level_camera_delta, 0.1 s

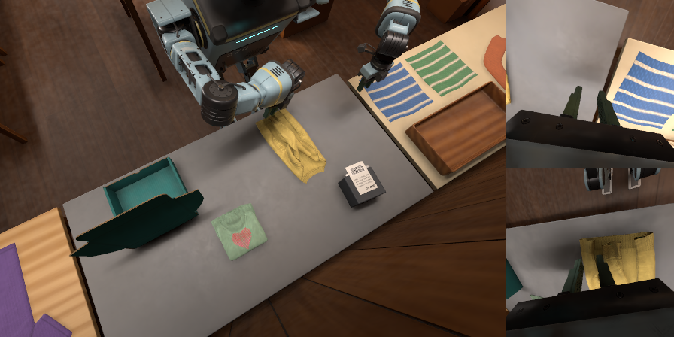R 88 876 550, -28 95 -16, 78 32 54, 25. L 466 817 646, 0 100 0, 87 0 50, 29. Base. Camera 956, 2 94 34, 100 -2 0

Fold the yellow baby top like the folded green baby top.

R500491488509492490500 L500500500 B500500500
